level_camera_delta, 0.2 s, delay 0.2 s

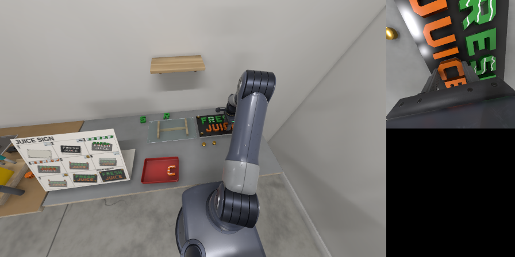R 239 705 577, 0 100 0, -13 0 99, 55. Base. Head -8 52. Camera 749, 0 79 61, 100 0 0

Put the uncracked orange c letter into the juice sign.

R500509500500500500494 E500500
